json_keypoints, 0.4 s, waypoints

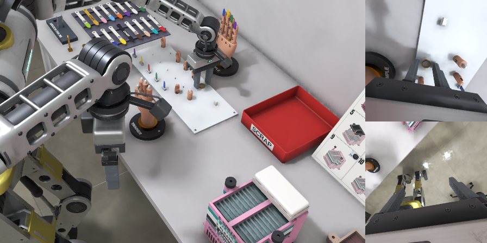R 296 -274 1157, 0 0 -100, 0 -100 0, 110. L 564 295 826, 0 0 -100, -89 -45 0, 35. Base. Camera 334 -767 1758, 11 68 -72, 99 -10 6
{"right": {"points": [295.9, -274.0, 1276.8, 296.1, -208.9, 1156.8, 295.9, -338.9, 1156.8]}, "left": {"points": [563.6, 294.9, 946.3, 539.6, 282.6, 826.2, 588.2, 307.4, 826.4]}, "base": [0.0, 0.0, 0.000]}

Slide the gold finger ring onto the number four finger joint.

{"left": {"points": [563.5, 295.0, 940.2, 539.6, 282.7, 820.2, 588.3, 307.6, 820.3]}, "base": [-0.1, -0.1, 0.000]}
